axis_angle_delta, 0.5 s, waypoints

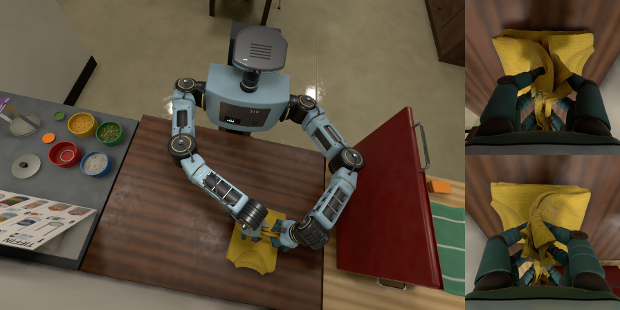R 544 76 934, 6 17 -98, -99 16 -3, 2, tips 18 -18 129, 19 1 126, -19 7 129, -19 -12 129. L 560 174 934, 0 -17 -98, 99 -16 3, 2, tips 19 18 129, 19 0 125, -19 -8 130, -19 12 129. Base. Camera 622 -75 1783, -39 6 -92, -10 99 10

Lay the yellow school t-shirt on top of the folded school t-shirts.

right position: 1.5 -0.2 -1.3; rotation: -0.20 -0.98 -0.03 1.3; gripper: 0.0; thumb: 0.0 2.1 -1.0; index: 0.0 -2.3 -1.6; middle: 0.0 -3.1 -2.1; ring: 0.0 3.3 -2.1
left position: 1.4 -0.2 -1.3; rotation: -0.20 -0.98 0.00 1.1; gripper: 0.0; thumb: 0.0 -2.1 -1.0; index: 0.0 2.3 -1.6; middle: 0.0 3.2 -2.3; ring: 0.0 -3.2 -2.1
base: 0.0 0.0 0.0
